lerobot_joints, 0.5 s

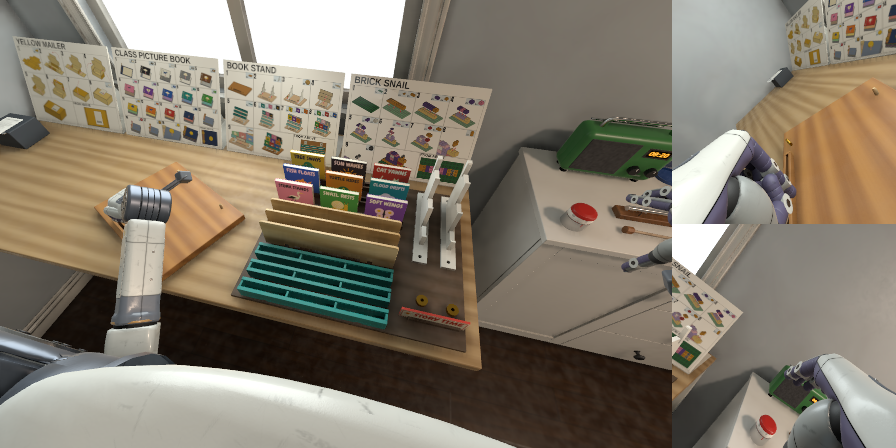R joints -28 64 30 130 36 -43 37, 501 -405 288, 53 0 -85, 85 0 53, 96, tips 15 -12 123, 21 106 124, 4 106 125, -13 107 122, -28 104 102. L joints 0 22 25 107 -22 -80 49, 430 602 111, 8 29 -95, -27 -91 -30, 0, tips 21 -44 80, 17 -48 125, 6 -44 74, -10 -40 66, -22 -39 59. Torso joints 718. Base. Head 14 53. Camera 122 18 661, 59 15 -80, 24 -97 0
{"right_j1.pos": -28.3, "right_j2.pos": 64.0, "right_j3.pos": 30.2, "right_j4.pos": 130.2, "right_j5.pos": 36.1, "right_j6.pos": -42.8, "right_j7.pos": 37.2, "right_grip.pos": 100, "right_thumb_x.pos": 15.0, "right_thumb_y.pos": -12.1, "right_thumb_z.pos": 123.0, "right_index_x.pos": 21.1, "right_index_y.pos": 105.7, "right_index_z.pos": 124.2, "right_middle_x.pos": 4.0, "right_middle_y.pos": 106.4, "right_middle_z.pos": 125.3, "right_ring_x.pos": -12.5, "right_ring_y.pos": 106.8, "right_ring_z.pos": 121.6, "right_little_x.pos": -28.1, "right_little_y.pos": 104.4, "right_little_z.pos": 102.2, "left_j1.pos": 0.2, "left_j2.pos": 21.6, "left_j3.pos": 25.3, "left_j4.pos": 107.1, "left_j5.pos": -21.8, "left_j6.pos": -80.5, "left_j7.pos": 49.3, "left_grip.pos": 0, "left_thumb_x.pos": 21.3, "left_thumb_y.pos": -44.2, "left_thumb_z.pos": 80.4, "left_index_x.pos": 17.2, "left_index_y.pos": -47.7, "left_index_z.pos": 124.5, "left_middle_x.pos": 5.8, "left_middle_y.pos": -43.9, "left_middle_z.pos": 74.2, "left_ring_x.pos": -10.4, "left_ring_y.pos": -40.0, "left_ring_z.pos": 65.9, "left_little_x.pos": -22.4, "left_little_y.pos": -38.7, "left_little_z.pos": 59.5, "t1.pos": 717.8, "forward.pos": 0.0, "left.pos": 0.0, "turn_left.pos": 0.0, "pan.pos": 13.9, "tilt.pos": 52.8}

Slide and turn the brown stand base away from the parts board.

{"right_j1.pos": -28.3, "right_j2.pos": 64.0, "right_j3.pos": 30.3, "right_j4.pos": 130.2, "right_j5.pos": 36.2, "right_j6.pos": -42.8, "right_j7.pos": 37.2, "right_grip.pos": 100, "right_thumb_x.pos": 14.9, "right_thumb_y.pos": -12.0, "right_thumb_z.pos": 123.1, "right_index_x.pos": 21.1, "right_index_y.pos": 105.6, "right_index_z.pos": 124.2, "right_middle_x.pos": 3.9, "right_middle_y.pos": 106.3, "right_middle_z.pos": 125.3, "right_ring_x.pos": -12.6, "right_ring_y.pos": 106.7, "right_ring_z.pos": 121.6, "right_little_x.pos": -28.1, "right_little_y.pos": 104.4, "right_little_z.pos": 102.2, "left_j1.pos": 11.6, "left_j2.pos": 28.9, "left_j3.pos": 16.2, "left_j4.pos": 87.6, "left_j5.pos": -7.7, "left_j6.pos": -61.3, "left_j7.pos": 38.7, "left_grip.pos": 0, "left_thumb_x.pos": 20.7, "left_thumb_y.pos": -43.7, "left_thumb_z.pos": 80.2, "left_index_x.pos": 16.7, "left_index_y.pos": -48.0, "left_index_z.pos": 124.5, "left_middle_x.pos": 6.6, "left_middle_y.pos": -43.5, "left_middle_z.pos": 75.0, "left_ring_x.pos": -10.4, "left_ring_y.pos": -40.0, "left_ring_z.pos": 65.8, "left_little_x.pos": -22.4, "left_little_y.pos": -38.7, "left_little_z.pos": 59.4, "t1.pos": 717.5, "forward.pos": 0.0, "left.pos": 0.0, "turn_left.pos": 0.0, "pan.pos": 13.9, "tilt.pos": 52.8}
